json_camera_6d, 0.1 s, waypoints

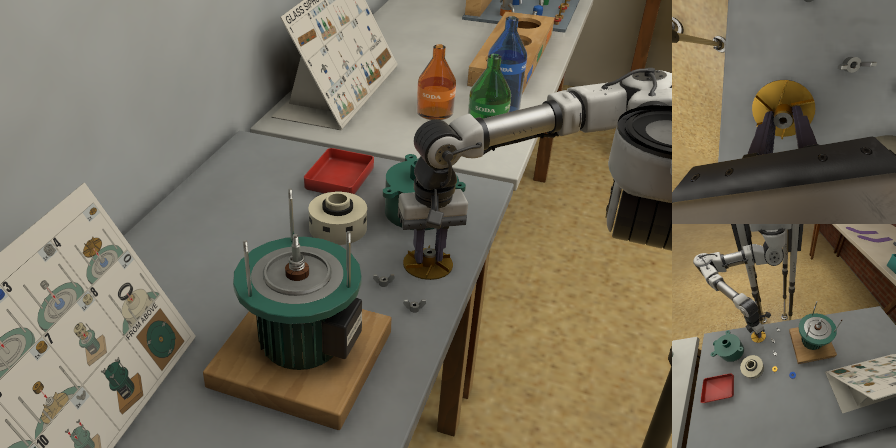R 167 54 1359, 0 82 57, -99 8 -11, 25. Base. Camera 845, -1 -82 -57
{"arm": {"position": [0.167, 0.054, 1.359], "rotation": [0.137, 0.564, -0.814, -0.991, 0.080, -0.112], "gripper": 0.025}, "base": [0.000, 0.000, 0.000]}

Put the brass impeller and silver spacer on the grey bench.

{"arm": {"position": [0.166, 0.053, 1.359], "rotation": [0.153, 0.562, -0.813, -0.988, 0.090, -0.124], "gripper": 0.040}, "base": [0.000, 0.000, 0.000]}
